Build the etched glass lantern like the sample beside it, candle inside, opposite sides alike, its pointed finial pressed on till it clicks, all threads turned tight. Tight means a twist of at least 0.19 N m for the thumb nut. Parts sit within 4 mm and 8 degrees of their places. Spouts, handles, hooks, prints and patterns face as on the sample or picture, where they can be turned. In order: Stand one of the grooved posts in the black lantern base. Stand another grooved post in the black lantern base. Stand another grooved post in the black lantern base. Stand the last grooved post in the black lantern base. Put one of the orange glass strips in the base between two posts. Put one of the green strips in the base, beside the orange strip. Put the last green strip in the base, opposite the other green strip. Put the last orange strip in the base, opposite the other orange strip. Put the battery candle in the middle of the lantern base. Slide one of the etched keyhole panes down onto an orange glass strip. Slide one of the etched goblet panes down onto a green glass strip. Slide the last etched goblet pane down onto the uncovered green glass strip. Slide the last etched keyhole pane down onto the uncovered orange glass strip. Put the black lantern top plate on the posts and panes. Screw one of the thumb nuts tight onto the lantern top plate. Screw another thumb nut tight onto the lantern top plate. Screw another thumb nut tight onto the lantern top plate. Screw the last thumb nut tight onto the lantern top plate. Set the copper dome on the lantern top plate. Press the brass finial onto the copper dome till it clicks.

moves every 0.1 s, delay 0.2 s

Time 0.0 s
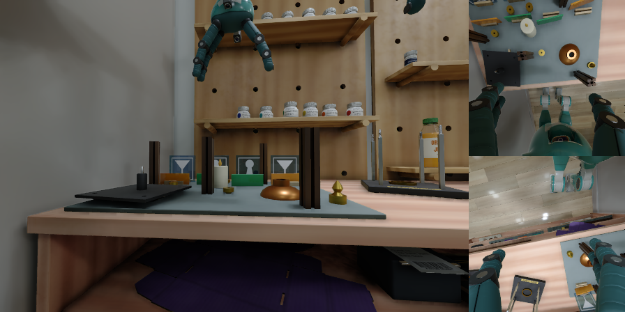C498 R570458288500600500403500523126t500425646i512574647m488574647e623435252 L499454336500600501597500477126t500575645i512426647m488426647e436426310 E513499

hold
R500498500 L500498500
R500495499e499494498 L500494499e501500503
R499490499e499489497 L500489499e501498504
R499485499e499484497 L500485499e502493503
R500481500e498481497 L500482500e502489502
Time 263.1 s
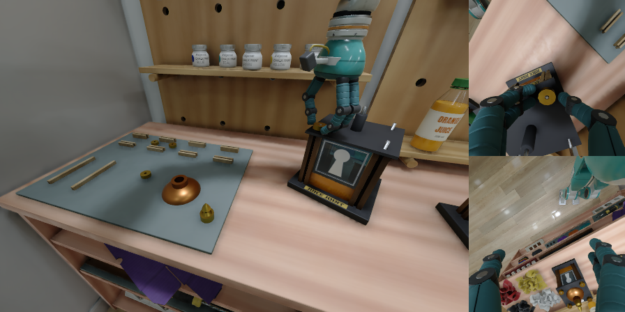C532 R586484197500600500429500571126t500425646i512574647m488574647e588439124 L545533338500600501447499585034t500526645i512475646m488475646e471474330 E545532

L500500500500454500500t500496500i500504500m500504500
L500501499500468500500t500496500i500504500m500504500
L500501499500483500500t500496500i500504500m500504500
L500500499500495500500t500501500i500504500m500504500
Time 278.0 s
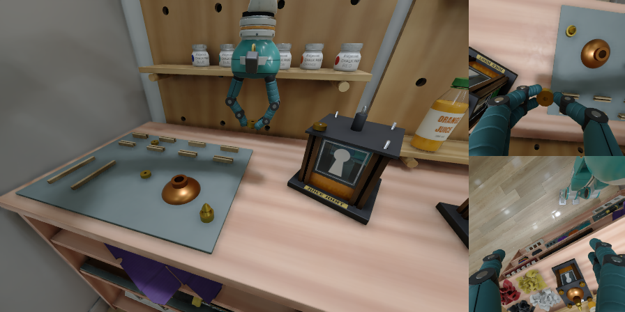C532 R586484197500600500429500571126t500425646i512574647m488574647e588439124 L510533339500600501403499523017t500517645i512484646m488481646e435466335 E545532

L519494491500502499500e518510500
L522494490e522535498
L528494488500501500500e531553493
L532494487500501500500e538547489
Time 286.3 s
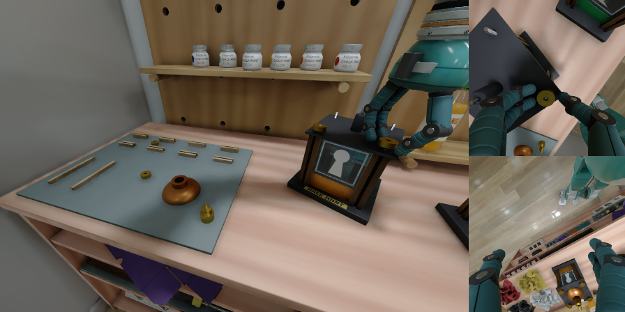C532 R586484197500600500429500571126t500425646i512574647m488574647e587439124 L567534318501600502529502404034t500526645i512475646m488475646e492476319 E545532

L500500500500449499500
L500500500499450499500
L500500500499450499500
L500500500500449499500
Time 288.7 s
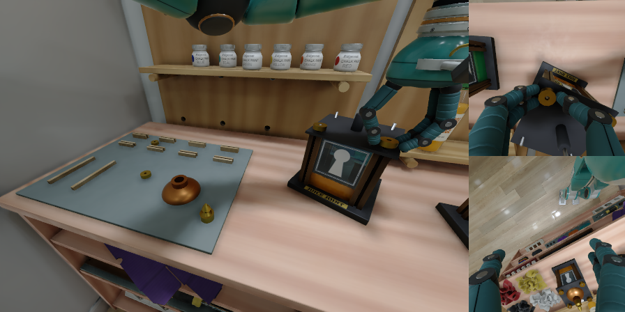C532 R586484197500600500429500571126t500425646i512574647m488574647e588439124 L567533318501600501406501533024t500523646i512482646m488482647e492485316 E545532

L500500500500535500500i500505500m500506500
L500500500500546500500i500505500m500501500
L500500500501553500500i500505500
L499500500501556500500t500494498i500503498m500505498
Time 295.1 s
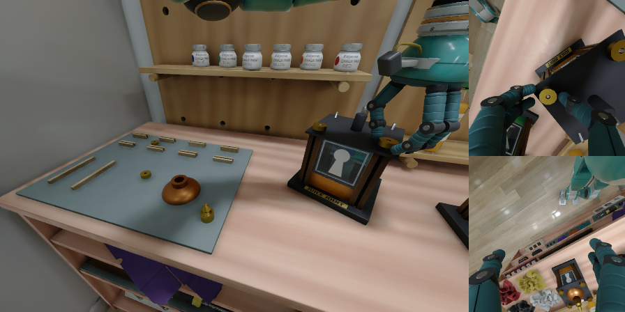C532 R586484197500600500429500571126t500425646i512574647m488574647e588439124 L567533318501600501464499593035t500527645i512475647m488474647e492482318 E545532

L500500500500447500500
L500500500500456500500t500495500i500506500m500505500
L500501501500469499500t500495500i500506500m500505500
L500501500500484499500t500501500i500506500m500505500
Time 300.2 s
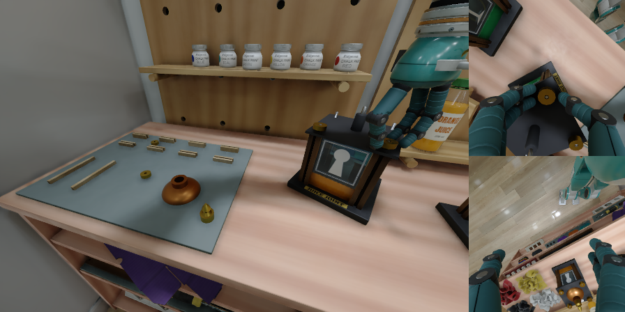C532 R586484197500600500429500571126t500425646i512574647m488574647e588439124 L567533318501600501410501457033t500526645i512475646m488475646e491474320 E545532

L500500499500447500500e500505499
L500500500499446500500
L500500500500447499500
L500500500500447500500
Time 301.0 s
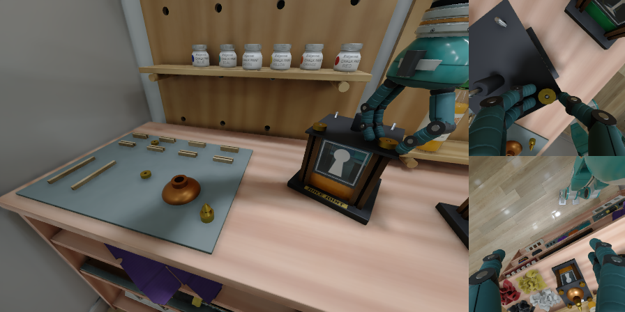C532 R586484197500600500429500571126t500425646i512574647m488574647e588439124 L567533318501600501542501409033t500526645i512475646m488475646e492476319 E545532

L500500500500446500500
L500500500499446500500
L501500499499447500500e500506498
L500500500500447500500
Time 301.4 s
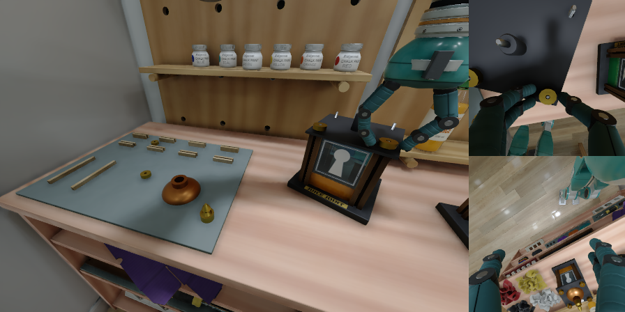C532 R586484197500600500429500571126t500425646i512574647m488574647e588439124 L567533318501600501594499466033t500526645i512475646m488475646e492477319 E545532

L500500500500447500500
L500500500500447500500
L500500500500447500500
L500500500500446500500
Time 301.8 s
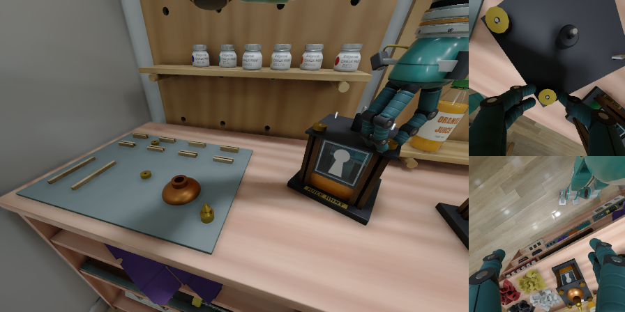C532 R586484197500600500429500571126t500425646i512574647m488574647e587439124 L567533318501600501591499542033t500526645i512475646m488475646e492479319 E545532

L500500500500446499500
L500500500499447499500
L500500500499447500500
L500500500499447500500e502507497
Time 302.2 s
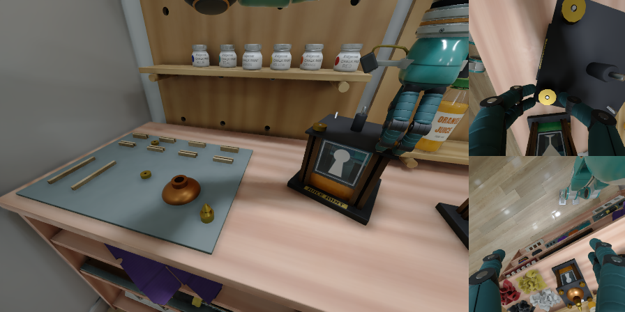C532 R586484197500600500429500571126t500425646i512574647m488574647e587439124 L567533318502600501534498594033t500526645i512475646m488475646e491480319 E545532

L500500500500447500500
L500500500500447500500
L500500500500447500500t500497500i500503500m500503500
L500500500499446500500t500496500i500504500m500504500
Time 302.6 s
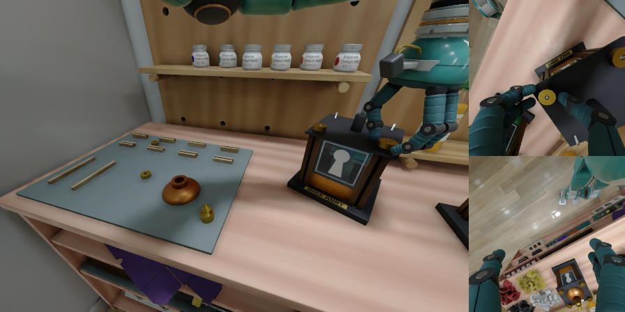C532 R586484197500600500429500571126t500425646i512574647m488574647e587439124 L567533318501600501458499591033t500526645i512475646m488475646e492483317 E545532

L500500500499449500500t500496500m500504500
L500500500500461500500t500496500i500504500m500504500
L501500500500475500500t500496500i500504500m500504500
Lt500496500i500504500m500504500
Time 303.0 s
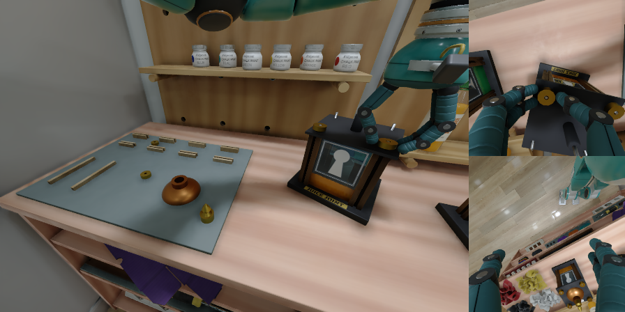C532 R586484197500600500429500571126t500425646i512574647m488574647e587439124 L567533318501600501409500541025t500522645i512479646m488479646e492484317 E545532

L500501499499502500500t500501500i500504500m500504500
L500501499500517500500i500504500m500504500
L500501500500531500500t500499500i500499500m500499500
L500500500500543500500t500491498i500503499m500503499
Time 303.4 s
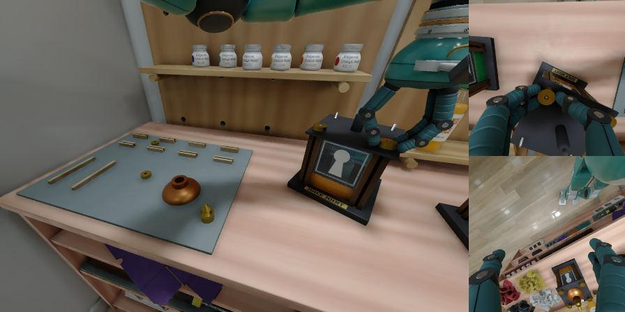C532 R586484197500600500429500571126t500425646i512574647m488574647e587439124 L567534318501600501409500542022t500522646i512483646m488483646e492484317 E545532

L500499500500551499500t500486495i500508497m500508497
L500499500500555499500t500486495i500509497m500510497
L501499499501556500500t500490496i500506498m500508497
L500499499501556500500t500489496i500507498m500509497
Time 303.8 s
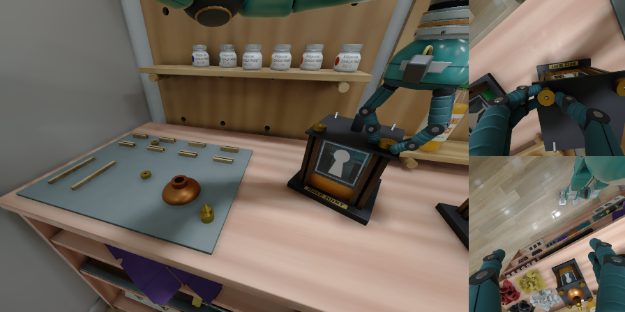C532 R586484197500600499429500571126t500425646i512574647m488574647e587439124 L567534318501600500458500591017t500519645i512485646m488484646e492482318 E545532

L500499499500556500500t500488496
L500499499500556500500t500486495i500509497m500510496e500499501
L500499499500556500500t500484494m500511496
L500499499500556500500i500510497
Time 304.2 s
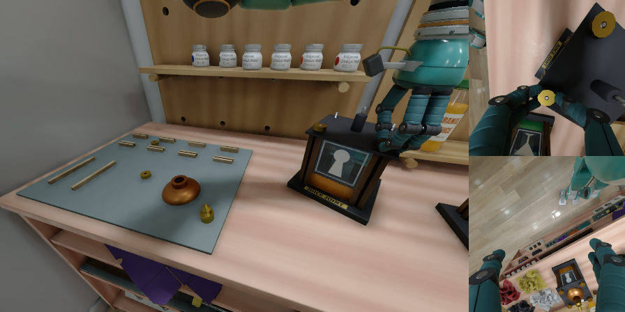C532 R586484197500600500429500571126t500425646i512574647m488574647e587439124 L567534318501600501538499592017t500519645i512485646m488484646e492481318 E545532

L500499499501556500500
L500499499501556500500i500509496
L500499499500556500500
L500499499500556500500
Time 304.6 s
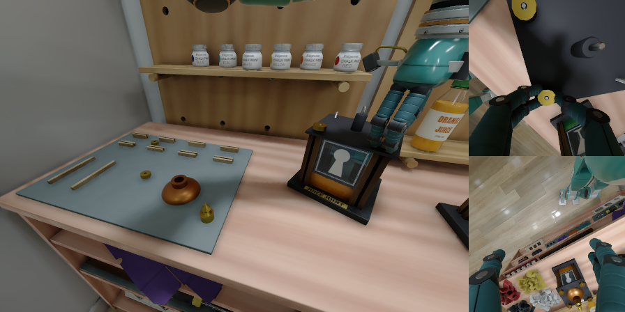C532 R586484197500600500429500571126t500425646i512574647m488574647e587439124 L567534318501600501594499535016t500519645i512485646m488485646e492479318 E545532

L499499499500556500500
L499499499500556500500
L499499500500556500500
L499499500500556500500
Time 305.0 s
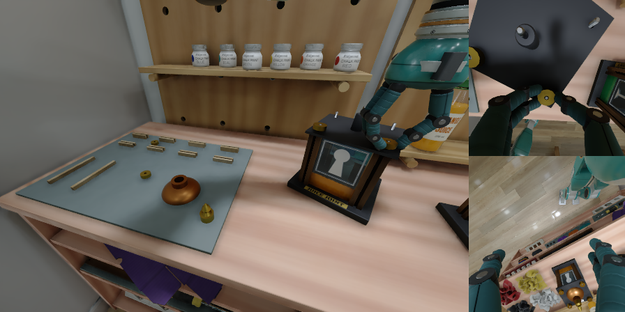C532 R586484197500600500429500571126t500425646i512574647m488574647e587439124 L567534318501600501589500455016t500519645i512485646m488485646e492477319 E545532

L499499500500556500500
L499499500500556500500
L499499500500556500500
L499499500500556500500
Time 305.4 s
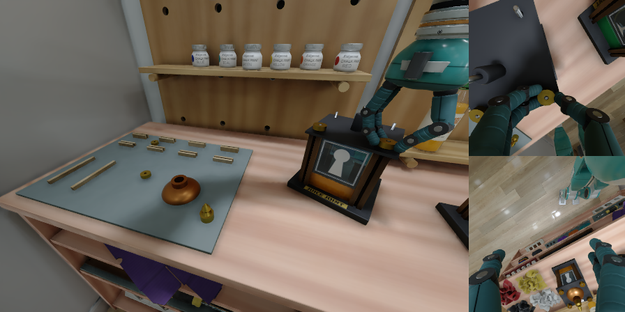C532 R586484197500600500429500571126t500425646i512574647m488574647e587439124 L567534318501600501527500404016t500518645i512485646m488484646e492476319 E545532

L499499500500556499500
L499499500500556499500
L500499500501555500500
L500499500501555500500
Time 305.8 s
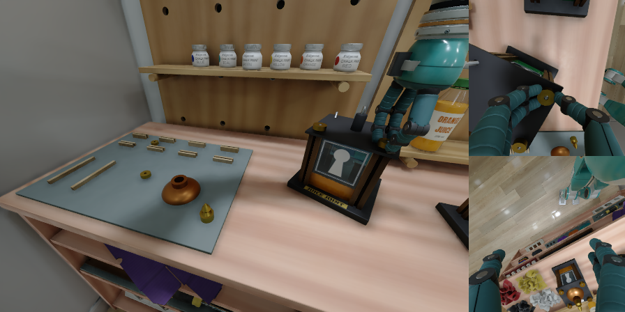C532 R586484197500600500429500571126t500425646i512574647m488574647e587439124 L567534318501600500448501415016t500518645i512485646m488484646e491475319 E545532

L500499500500555500500t500489496i500508498m500509497
L500499501500548500500t500496499i500503499m500503499
L500499500500538500500t500501500i500499500m500499500
L500499500500522500500t500502500i500498500m500498500
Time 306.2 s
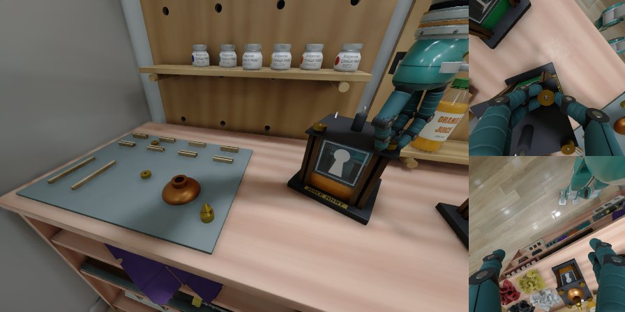C532 R586484197500600500429500571126t500425646i512574647m488574647e587439124 L567534318501600501403501475017t500519645i512484646m488484646e492474319 E545532

L500499500500508500500t500503500i500497500m500497500
Lt500504500i500496500m500496500
Lt500506500i500493500m500493500
L500500500500500500500t500504500
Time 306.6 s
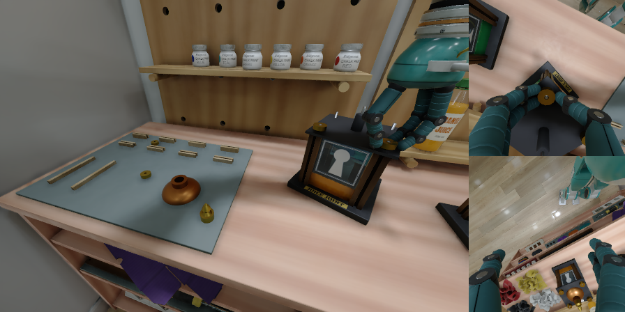C532 R586484197500600500429500571126t500425646i512574647m488574647e587439124 L567533318501600501400501495024t500522646i512481646m488481646e492473319 E545532

hold
L500500500500494500500
L500500500500480500500
L500500500500466500500
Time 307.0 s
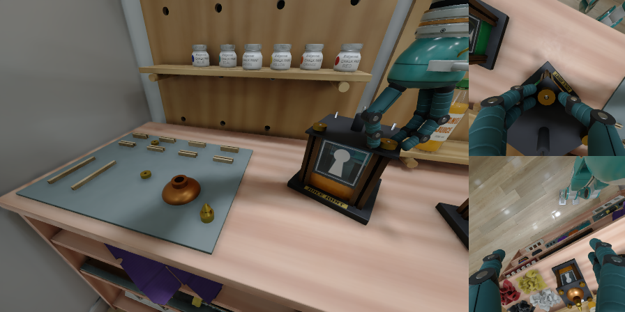C532 R586484197500600499429500571126t500425646i512574647m488574647e588439124 L567533318501600501400501492034t500526646i512476646m488475647e492473319 E545532

L500500500500455500500e500505499
L500500500500449500500
L500500500499447500500
L500501500499446500500
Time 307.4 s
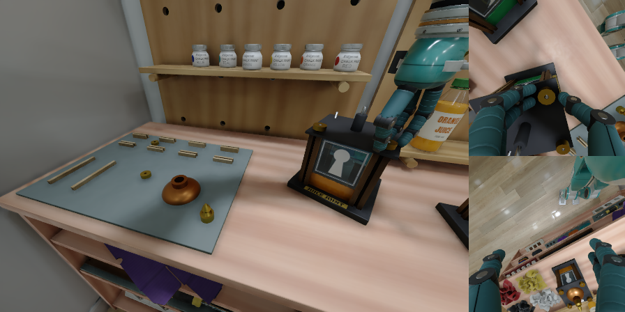C532 R586484197500600500429500571126t500425646i512574647m488574647e587439124 L567533318501600501423501436034t500526646i512475646m488475647e492475319 E545532

L500501500500445500500
L500500500500446500500
L500499500500446500500
L500500500499446500500
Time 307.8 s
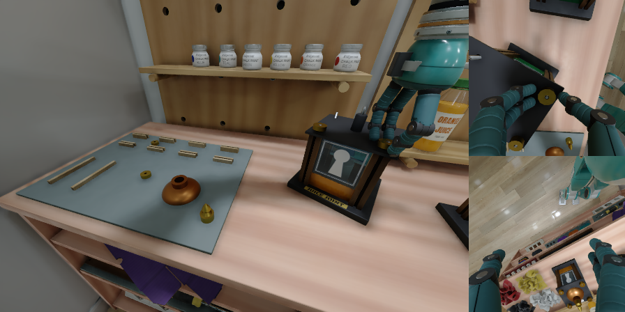C532 R586484197500600499429500571126t500425646i512574647m488574647e587439124 L567534318501600501492501400034t500526646i512475646m488475647e492476319 E545532

L500500500499446500500
L500500500500446500500
L500499500500446500500
L500500500500446500500e501506499
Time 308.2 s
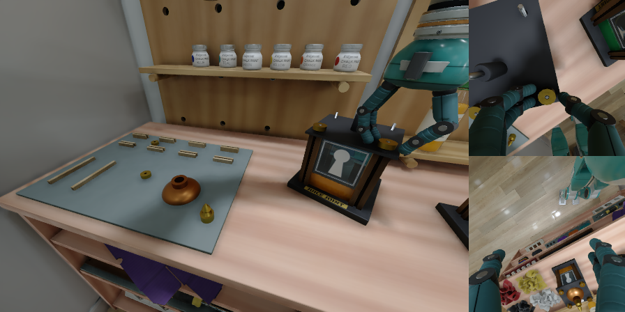C532 R586484197500600500429500571126t500425646i512574647m488574647e587439124 L567534318501600501566500425034t500526646i512475646m488475647e492476319 E545532

L500500500500445500500
L500500499499445500500
L500499500499446500500
L500500500499446500500
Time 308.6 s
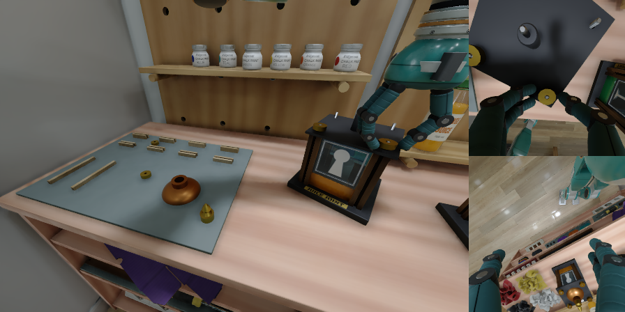C532 R586484197500600499429500571126t500425646i512574647m488574647e588439124 L567534318501600501599499485034t500526646i512475646m488475647e492478319 E545532

L500501500500446500500
L500500500500446501500
L500500500499446500500
L500500500499445500500t500494500i500504500m500505500
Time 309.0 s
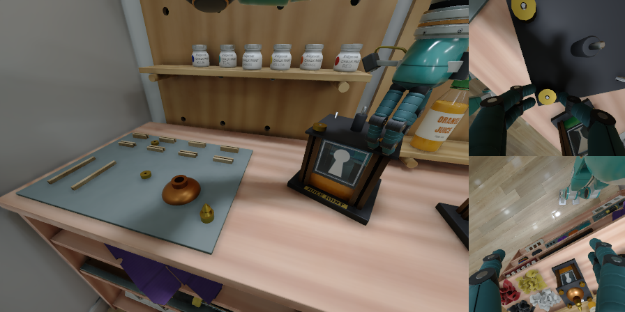C532 R586484197500600500429500571126t500425646i512574647m488574647e587439124 L567534318501600501574499568034t500526646i512475646m488475647e492479318 E545532

L500500500500446500500
L500500500500451501500t500494500i500504500m500505500
L501500500500464500500t500499500i500504500m500505500
L501500499500479500500i500504500m500505500e501505498
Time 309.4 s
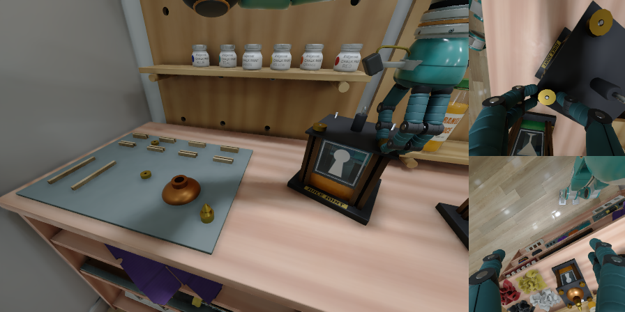C532 R586484197500600500429500571126t500425646i512574647m488574647e587439124 L567534318501600501505499600025t500521646i512479646m488479647e492481318 E545532

L500500499500493500500i500504500m500505500
L500501500500506500500i500504500m500505500
L500500500500521500500i500504500m500505500
L500500500500533500500i500504500m500501500
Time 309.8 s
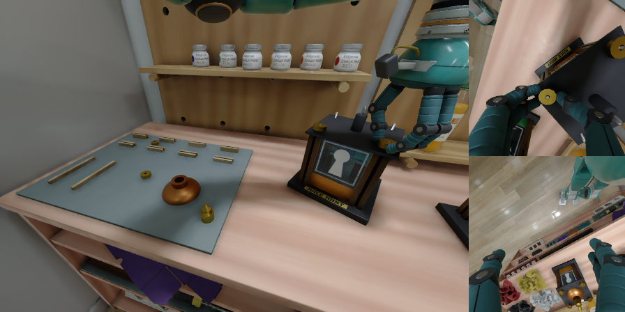C532 R586484197500600500429500571126t500425646i512574647m488574647e587439124 L567534318501600501491499600021t500522646i512483646m488484647e492482318 E545532

L500500501501543500500i500502500m500499500
L500500501501549500500t500488496i500506497m500508497
L500500500500552500500t500479491i500514494m500516493
L500500500500553500500t500477489i500517492m500518492
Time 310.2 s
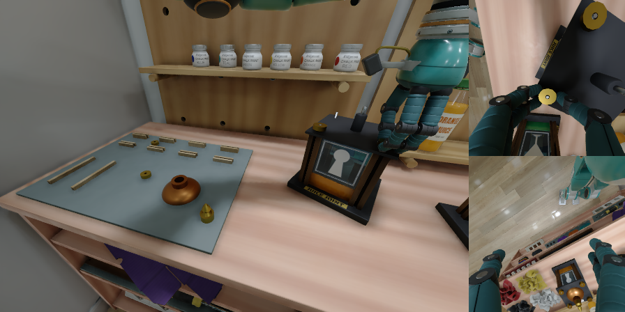C532 R586484197500600500429500571126t500425646i512574647m488574647e587439124 L567534318501600501548498588019t500521646i512484647m488485647e492480318 E545532

L500499500500553500500t500478490i500517493
L500499500501552500500t500479491m500517493
L500499500501552500500
L500499500500553500500
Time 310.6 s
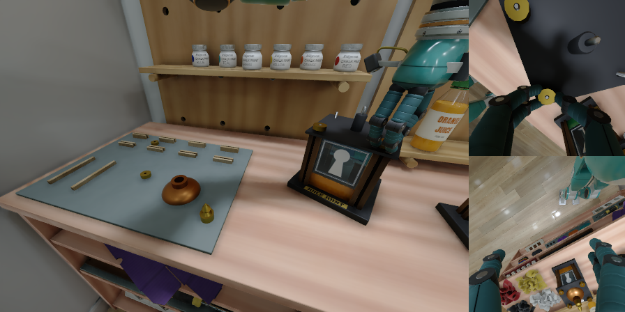C532 R586484197500600500429500571126t500425646i512574647m488574647e587439124 L567534318501600501596499529016t500519645i512485646m488487646e492478318 E545532

L500499500500553500500
L500499500500552500500
L500499500500552500500
L501499500500553500500
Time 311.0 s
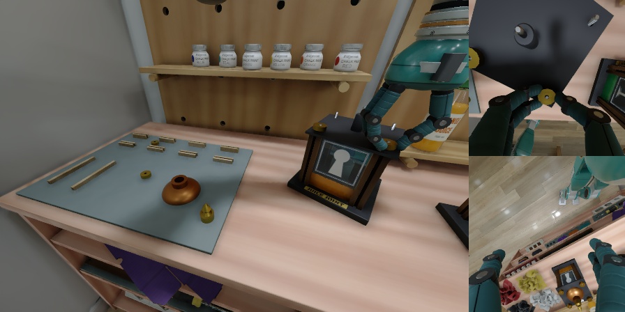C532 R586484197500600500429500571126t500425646i512574647m488574647e587439124 L567534318500600501589500454016t500519645i512485646m488487646e492477319 E545532

L501499500500553500500
L501499500500550500500t500476489i500519491m500520491
L501499500500543499500t500474487i500522490m500522490
L501499500500532499500t500471485i500524489m500524489
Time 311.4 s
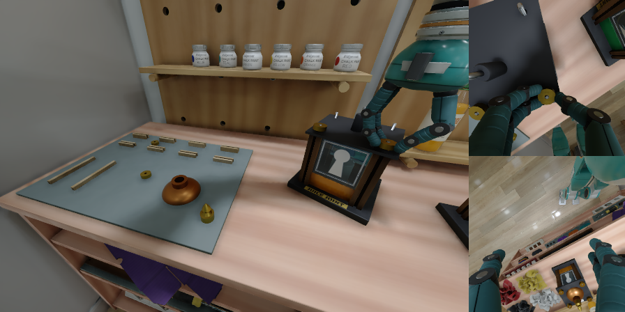C532 R586484197500600500429500571126t500425646i512574647m488574647e588439124 L567534318500600501533501406016t500519645i512485646m488487646e492476319 E545532

L501499500500517500500
L501499500500506500500
hold
hold
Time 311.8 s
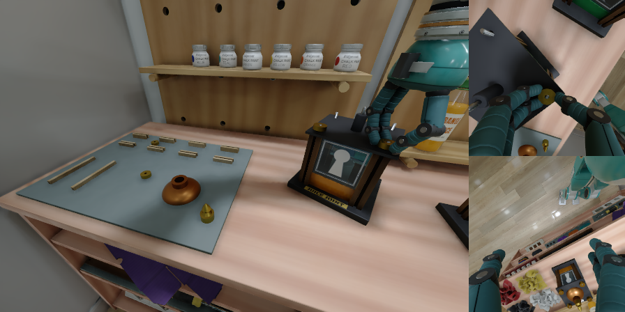C532 R586484197500600500429500571126t500425646i512574647m488574647e588439124 L567534318500600501505501400015t500519645i512485646m488488646e492475319 E545532

hold
L501499499500500500500t500482492i500515494m500514494
L501499499500499500500t500497499i500503499m500503499
L501498499500498500500t500501500i500499500m500499500
Lt500502500i500498500m500498500
L501499499500499500500t500503500i500497500m500497500
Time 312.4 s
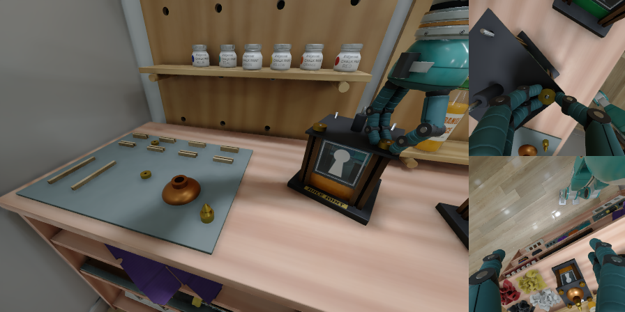C532 R586484197500600500429500571126t500425646i512574647m488574647e588439124 L567534318500600501506501400018t500521645i512484646m488487646e492475319 E545532

Lt500506500i500493500m500492500
Lt500508500i500490500m500487499
Lt500504500i500492500m500487499
Lm500493500
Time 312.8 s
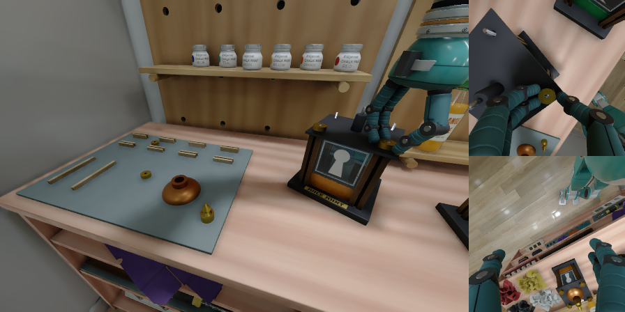C532 R586484197500600500429500571126t500425646i512574647m488574647e588439124 L567533318501600501508501400028t500525645i512479647m488481647e492475319 E545532

L500497500m500499500
L500491500
L493488501500498500500
L478492503500495500500e478501515
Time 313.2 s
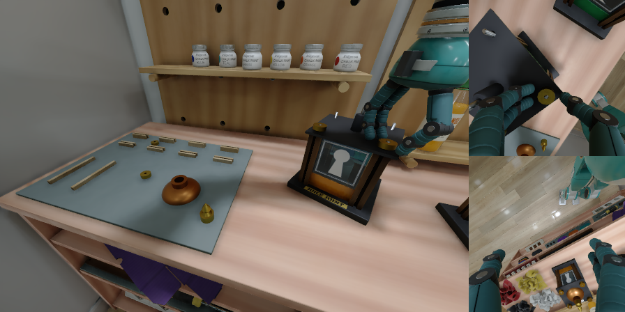C532 R586484197500600499429500571126t500425646i512574647m488574647e588439124 L567533318500600501508501400039t500528645i512473647m488472646e492474319 E545532

L464499505499492500500
L453505507499489500500
L449509507500488500500
L448510507500487500500
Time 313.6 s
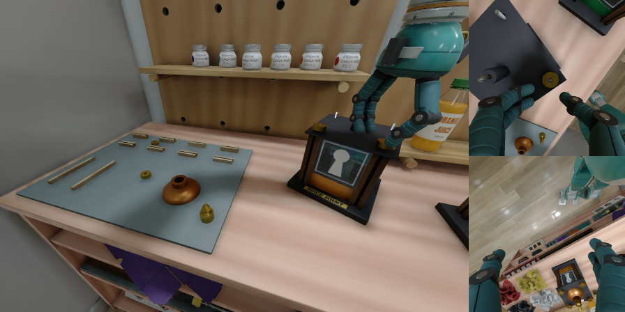C532 R586484197500600500429500571126t500425646i512574647m488574647e587439124 L556530319501600501516501401038t500528645i512473647m488473646e479475327 E545532

L448510508499487501500
L448511509499487501500
L449511511499488501500
L449511513500488501500
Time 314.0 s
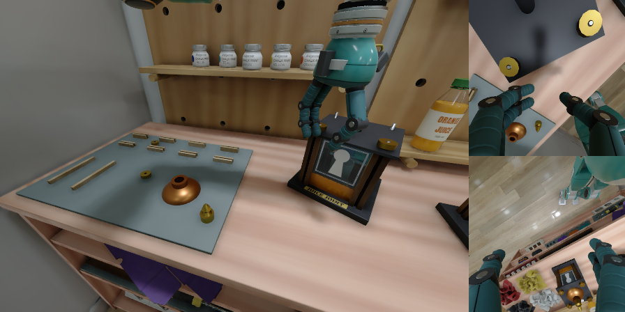C532 R586484197500600500429500571126t500425646i512574647m488574647e587439124 L534535323501600501535501406038t500528645i512473647m488473646e457477334 E545532

L450511514500487500500
L450511516500487500500
L451511518499487500500
L452511519499487501500
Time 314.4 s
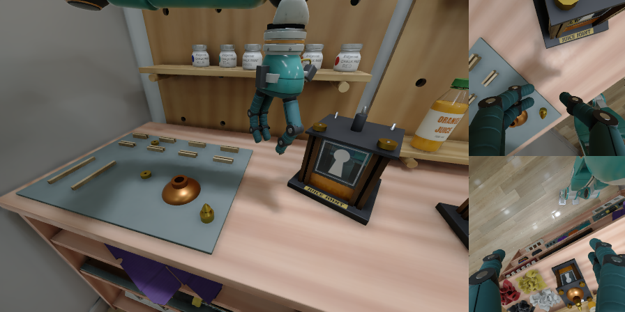C532 R586484197500600500429500571126t500425646i512574647m488574647e587439124 L512540328501600501552501415038t500528645i512473647m488473646e435475335 E545532

L453511521500487501500
L453511523500487500500
L454512524500487500500
L455512526500487500500
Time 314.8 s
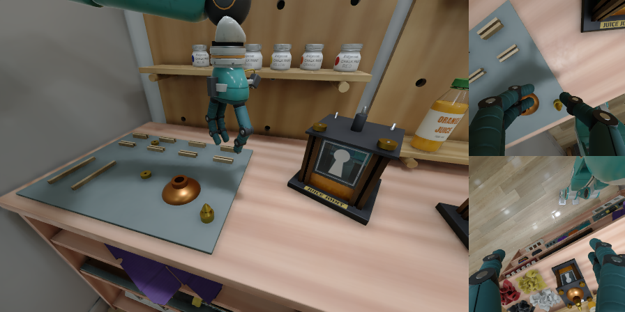C532 R586484197500600500429500571126t500425646i512574647m488574647e588439124 L491544337500600501567501426038t500528645i512473647m488473646e416471331 E545532

L456511528500487500500
L456511530500487500500
L457511531500487501500
L458511531500487501500
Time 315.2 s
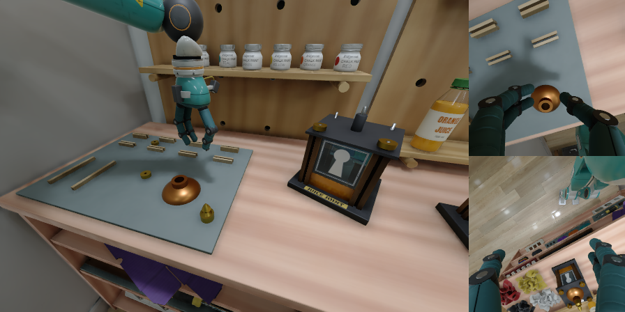C532 R586484197500600500429500571126t500425646i512574647m488574647e587439124 L472549348500600500580500441038t500528645i512473647m488473646e404465325 E545532

L460511533500487500500
L461511535501487500500
L462511536501487500500
L463511537500487500500
